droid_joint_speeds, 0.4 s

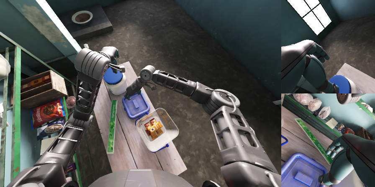R joints 64 22 -82 87 98 -65 -60, 443 47 682, 0 0 -100, -43 90 0, 60, tips 15 10 124, 24 85 126, 7 84 125, -10 40 66. L joints 36 13 -25 123 7 -106 29, 541 128 910, 21 0 -98, -98 0 -21, 74, tips 15 -2 124, 21 -91 126, 4 -91 125, -13 -92 122. Torso joints 173. Base. Head 0 69. Camera 216 0 1311, 36 0 -93, 0 -100 0

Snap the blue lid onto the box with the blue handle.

[-0.27, -0.17, -0.15, -0.47, -0.03, 0.24, -0.40, 0.38, 0.000, 0.000, 0.000, 0.000, 0.000, 0.000, 0.000, 0.000, 0.000, 0.000, 0.000, 0.000, 0.00, 0.00, 0.00, 0.00, 0.00, 0.00, 0.00, 0.23, 0.000, 0.000, 0.000, 0.000, 0.000, 0.000, 0.000, 0.000, 0.000, 0.000, 0.000, 0.000, -0.001, 0.000, 0.000, 0.000, 0.00, 0.00]
